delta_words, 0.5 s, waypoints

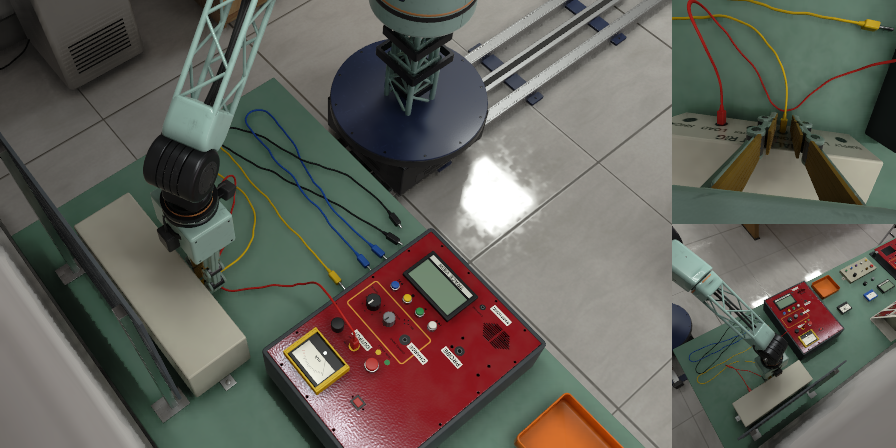R -228 1296 641, -2 100 -3, 64 -1 -77, 28. Base. Camera 1356, 1 87 50, 100 -1 0

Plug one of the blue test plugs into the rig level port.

R right 38 up 32 away 12 ccw 6 B500500500
